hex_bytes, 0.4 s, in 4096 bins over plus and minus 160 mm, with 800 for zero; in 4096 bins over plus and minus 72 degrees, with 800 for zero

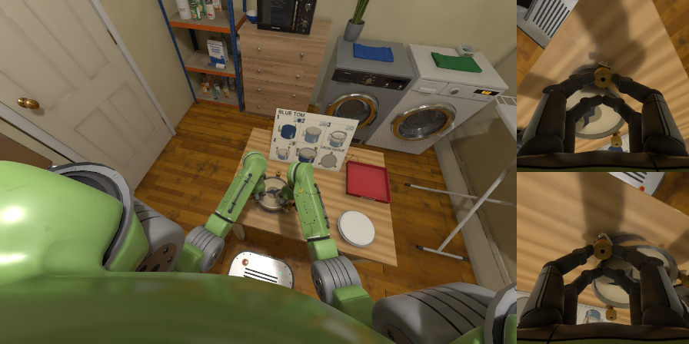R 142 755 291, 0 100 0, -99 0 -14, 21, tips 19 -18 147, 18 19 146, -18 6 143, -18 -6 143. L -13 754 335, 0 100 1, -51 -1 86, 20, tips 18 18 147, 18 -18 146, -18 -6 142, -18 6 142. Base. Camera 1627, 0 86 51, 100 0 0

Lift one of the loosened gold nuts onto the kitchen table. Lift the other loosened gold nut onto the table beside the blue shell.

84B8A28067FF8072B3F2D8037C082280085E82C80085382D8007AD82C84A8B27FD7FF80D279F5280483781B8007C881C8007CB81D800838821800800800
